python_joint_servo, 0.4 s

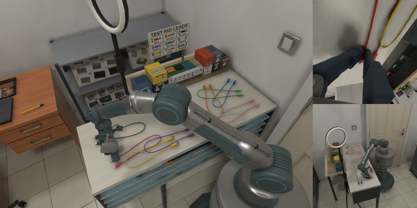R joints -30 55 68 18 76 -62, 529 372 12, -41 11 -90, -91 6 42, 7. Torso joints 135. Base. Camera 21 463 873, 56 -39 -73, -62 -78 -6
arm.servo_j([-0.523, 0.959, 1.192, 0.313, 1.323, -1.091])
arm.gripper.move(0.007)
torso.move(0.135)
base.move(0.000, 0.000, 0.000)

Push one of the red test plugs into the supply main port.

arm.servo_j([-0.524, 0.948, 1.205, 0.320, 1.323, -1.092])
arm.gripper.move(0.005)
